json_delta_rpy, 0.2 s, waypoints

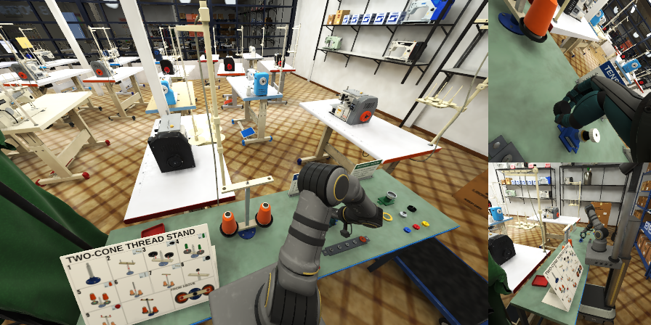R 251 -335 112, 0 -1 -100, 99 16 0, 22, tips 13 17 105, 18 53 105, 3 50 106. Base. Camera 19 127 776, 72 -27 -64, -36 -93 0

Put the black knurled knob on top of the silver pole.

{"arm": {"position": {"x": -4.4, "y": 44.5, "z": 120.0}, "rotation": {"roll": 0.4, "pitch": -0.1, "yaw": 15.4}, "grip": 0.09, "thumb": {"thumb_x": 2.0, "thumb_y": 20.0, "thumb_z": -5.0}, "index": {"index_x": -1.0, "index_y": -10.1, "index_z": -3.0}, "middle": {"middle_x": 0.1, "middle_y": -7.1, "middle_z": -3.0}}, "base": {"forward": 0.6, "left": 0.4, "turn_left": 0.0}}
